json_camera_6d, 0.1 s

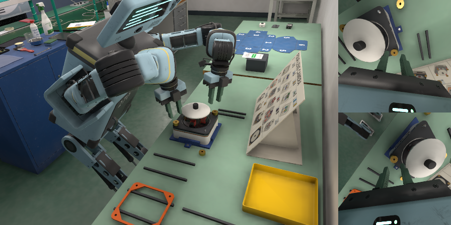R 23 1 1035, 18 80 57, 84 -43 34, 31. L 188 -53 1095, -4 85 52, 86 -24 46, 31. Base. Camera 700, -7 -83 -55
{"right": {"position": [0.023, 0.001, 1.035], "rotation": [-0.516, -0.418, 0.748, 0.837, -0.433, 0.336], "gripper": 0.031}, "left": {"position": [0.188, -0.053, 1.095], "rotation": [-0.514, -0.467, 0.720, 0.857, -0.237, 0.458], "gripper": 0.031}, "base": [0.000, 0.000, 0.000]}

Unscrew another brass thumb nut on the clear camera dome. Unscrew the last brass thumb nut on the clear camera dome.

{"right": {"position": [0.017, -0.002, 1.040], "rotation": [-0.381, -0.483, 0.789, 0.906, -0.366, 0.213], "gripper": 0.031}, "left": {"position": [0.195, -0.050, 1.089], "rotation": [-0.377, -0.492, 0.785, 0.925, -0.156, 0.346], "gripper": 0.031}, "base": [0.000, 0.000, 0.000]}
